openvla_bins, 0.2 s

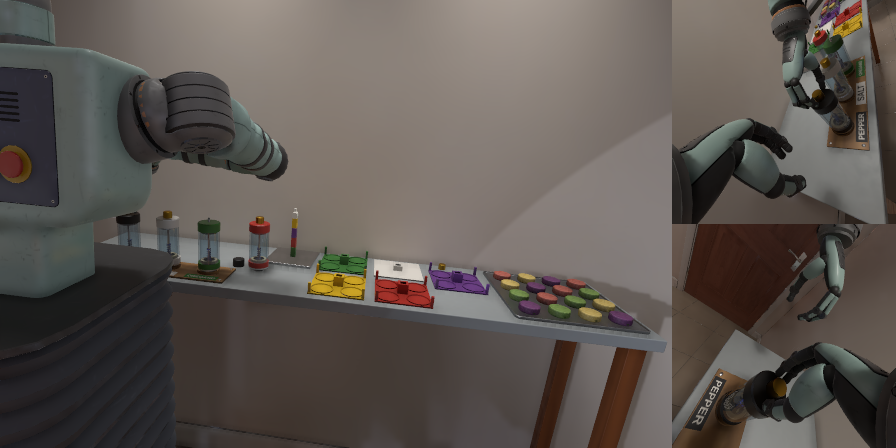R -542 -43 980, -8 97 24, -89 -17 41, 32, tips 13 17 104, 20 61 105, 6 61 105. L -685 -95 974, -8 97 24, -72 11 -69, 33, tips 13 -17 104, 20 -62 105, 6 -62 105. Base. Camera 1244, 8 -97 -24

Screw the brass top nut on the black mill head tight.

128 128 128 128 128 128 84 128 131 128 128 124 128 128 125 128 128 128 128 128 128 128 102 128 128 128 128 128 128 128 128 128 128 128 128
